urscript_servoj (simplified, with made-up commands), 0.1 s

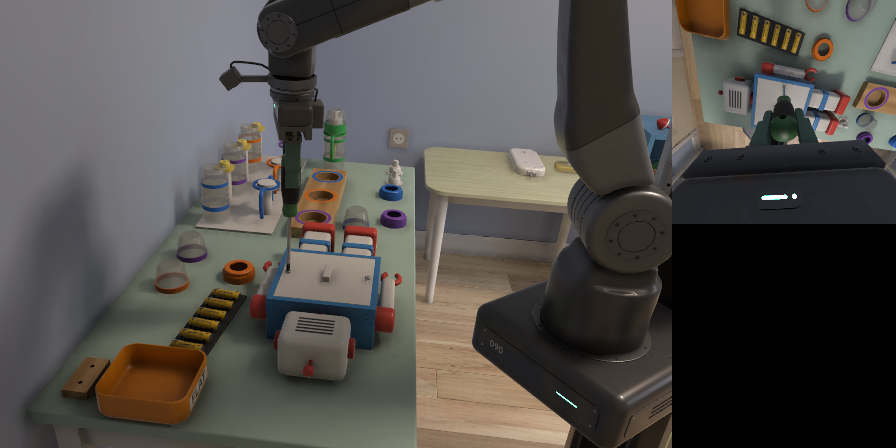R joints 39 27 86 0 66 164, 380 -345 252, 0 -1 -100, -39 -92 1, 31. Torso joints 430. Base. Camera 776 386 585, -49 -75 -45, -85 53 4
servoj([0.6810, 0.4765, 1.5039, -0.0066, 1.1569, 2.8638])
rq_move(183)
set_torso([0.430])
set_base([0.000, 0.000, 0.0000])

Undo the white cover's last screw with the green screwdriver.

servoj([0.6817, 0.4862, 1.5141, -0.0065, 1.1374, 2.8455])
rq_move(206)
